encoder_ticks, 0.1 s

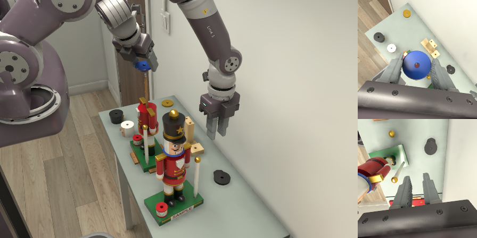R joints 5 47 18 84 -1 31 81, 501 -226 240, -1 0 -100, 100 8 -1, 25. L joints -48 -1 59 84 -46 48 -56, 380 10 366, 40 35 -85, 66 -75 0, 56. Torso joints 931. Base. Camera 116 -797 780, 34 73 -59, 91 -42 1
2100,2580,2255,3007,2041,2402,2971,25,1498,2032,2723,3006,1522,2590,1416,56,931,0,0,2048

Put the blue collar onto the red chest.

2100,2580,2255,3006,2041,2402,2971,25,1507,2053,2729,2994,1515,2579,1419,53,931,0,0,2048
